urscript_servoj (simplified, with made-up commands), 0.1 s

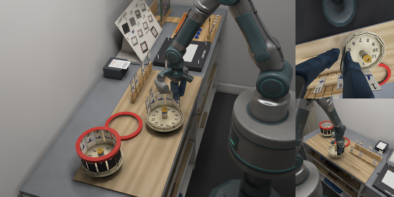R joints 24 25 128 2 28 23, 412 -164 142, 0 2 -100, 75 67 1, 16. Torso joints 260. Base. Camera 455 1032 1175, 6 -75 -65, -100 -2 -7
servoj([0.4148, 0.4389, 2.2272, 0.0289, 0.4808, 0.4024])
rq_move(210)
set_torso([0.260])
set_base([0.000, 0.000, 0.0000])

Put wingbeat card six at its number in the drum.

servoj([0.4137, 0.4314, 2.2260, 0.0287, 0.4888, 0.4040])
